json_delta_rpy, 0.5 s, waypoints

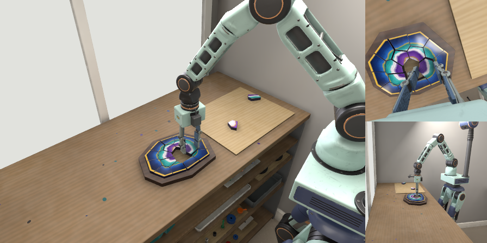R 495 83 49, -1 0 -100, -38 -92 0, 48. Base. Camera 41 708 754, 49 -63 -61, -79 -61 -1

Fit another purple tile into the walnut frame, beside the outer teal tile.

{"arm": {"position": {"x": 0.4, "y": 5.3, "z": 0.3}, "rotation": {"roll": -0.1, "pitch": 0.0, "yaw": 0.0}, "grip": 0.30}}
